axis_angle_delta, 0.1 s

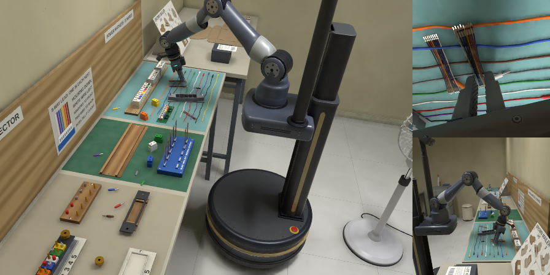R 516 -213 30, -34 -8 -94, 22 -97 1, 13. Base. Camera 165 1489 922, 9 -80 -59, -98 -17 8

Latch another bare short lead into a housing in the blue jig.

position: -3.6 1.8 3.6; rotation: 0.04 0.25 0.97 11.4; gripper: 0.0
base: 0.0 0.0 0.0
